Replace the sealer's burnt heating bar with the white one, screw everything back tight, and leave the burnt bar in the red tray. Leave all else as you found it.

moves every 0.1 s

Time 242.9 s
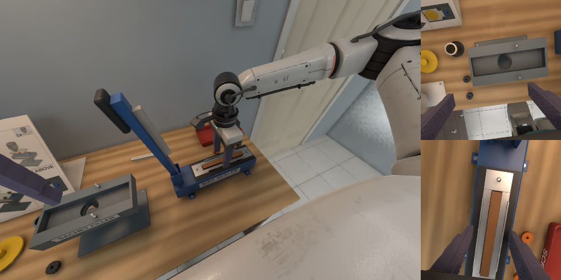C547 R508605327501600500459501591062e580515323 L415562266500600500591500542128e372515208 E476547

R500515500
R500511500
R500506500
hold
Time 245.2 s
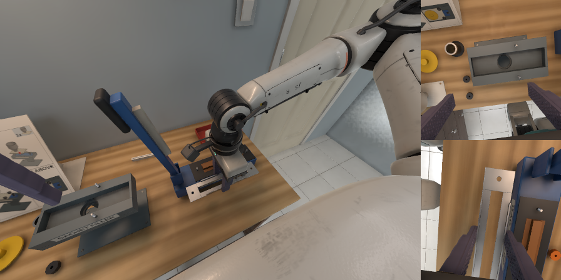C547 R506603301501600500460500592048e573511324 L415561266500600500591500542128e372514208 E476547

R495538487
R499539495499499501500e487520507
R500533499
R500525500
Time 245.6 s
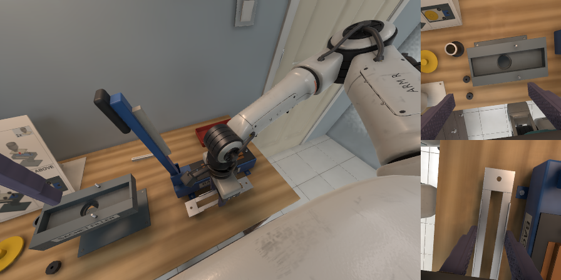C547 R505617297500600499459501591048e566520327 L415562266500600500591500542128e372514208 E476547

R500519500
R500513500
R500510500500500500514
R500505500
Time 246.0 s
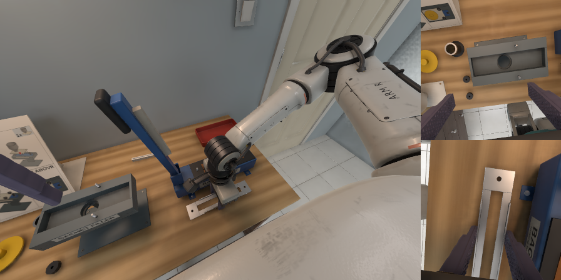C547 R505626297500600499459501591048e564524328 L415562266500600500591500542128e372515208 E476547

hold
hold
hold
hold
R500486500500500500470
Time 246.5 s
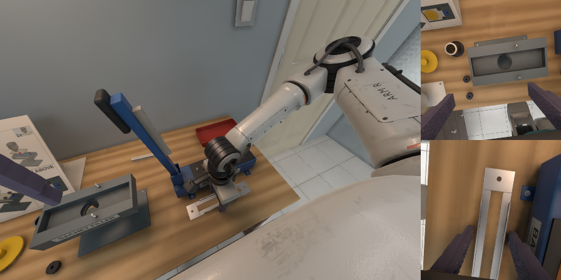C547 R505626297500600499459501591062e564524328 L415562266500600500591500542128e372515208 E476547

R500471500
R500460500e510474494
R500453502e512471491
R501452510e518475490
